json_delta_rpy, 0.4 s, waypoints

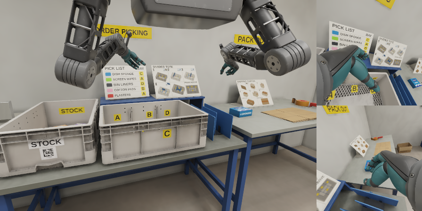R 364 -496 437, 72 -1 -69, -3 -100 -2, 30, tips 15 24 124, 24 69 125, 6 70 125, -10 40 66. L 451 55 489, 6 -80 -59, -99 -11 6, 96, tips 15 12 123, 21 -106 124, 4 -106 125, -13 -107 122. Base. Camera -553 257 497, 92 -29 -25, -30 -95 1

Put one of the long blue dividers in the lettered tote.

{"right": {"position": {"x": 20.2, "y": 18.1, "z": -57.0}, "rotation": {"roll": 3.5, "pitch": 17.5, "yaw": 19.6}, "grip": 0.32, "thumb": {"thumb_x": 0.1, "thumb_y": -0.3, "thumb_z": 0.1}, "index": {"index_x": -0.1, "index_y": -0.2, "index_z": 0.3}, "middle": {"middle_x": 0.0, "middle_y": -0.4, "middle_z": 0.0}, "ring": {"ring_x": 0.0, "ring_y": 0.0, "ring_z": -0.6}}}
